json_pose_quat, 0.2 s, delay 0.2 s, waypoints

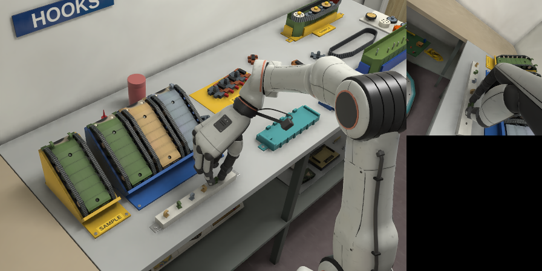R 470 -178 862, 0 1 -100, 43 90 1, 0, tips 21 50 177, 22 82 179, 9 62 105, -14 57 93, -30 56 84. Camera 83 585 1773, 37 -65 -67, -84 -54 6
{"arm": {"position": [0.470, -0.178, 0.862], "rotation": [0.001, 0.219, 0.976, 0.003], "gripper": 0.000, "thumb": [0.021, 0.050, 0.177], "index": [0.022, 0.082, 0.179], "middle": [0.009, 0.062, 0.105], "ring": [-0.014, 0.057, 0.093], "little": [-0.030, 0.056, 0.084]}}

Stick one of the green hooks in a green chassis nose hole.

{"arm": {"position": [0.469, -0.179, 0.864], "rotation": [-0.003, 0.219, 0.976, 0.003], "thumb": [0.021, 0.053, 0.177], "index": [0.023, 0.079, 0.178], "middle": [0.009, 0.062, 0.104], "ring": [-0.014, 0.058, 0.091], "little": [-0.030, 0.055, 0.083]}}
